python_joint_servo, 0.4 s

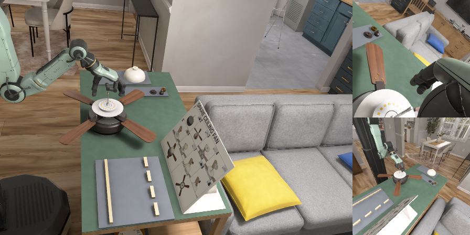R joints 15 -1 135 5 -97 -8, 497 -79 202, 1 -3 -100, 100 -10 1, 106, tips 19 -4 149, 31 125 149, 8 117 150, -14 49 78. Torso joints 764. Base. Camera 172 -1248 1014, 43 68 -60, 89 -42 16
arm.servo_j([0.267, -0.020, 2.360, 0.081, -1.690, -0.139])
arm.gripper.move(0.106)
arm.move_thumb(0.019, -0.004, 0.149)
arm.move_index(0.031, 0.125, 0.149)
arm.move_middle(0.008, 0.117, 0.150)
arm.move_ring(-0.014, 0.049, 0.078)
torso.move(0.764)
base.move(0.000, 0.000, 0.000)

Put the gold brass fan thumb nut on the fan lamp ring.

arm.servo_j([0.267, -0.008, 2.365, 0.082, -1.711, -0.138])
arm.gripper.move(0.103)
arm.move_thumb(0.019, -0.003, 0.149)
arm.move_index(0.031, 0.121, 0.150)
arm.move_middle(0.008, 0.116, 0.150)
arm.move_ring(-0.014, 0.048, 0.080)
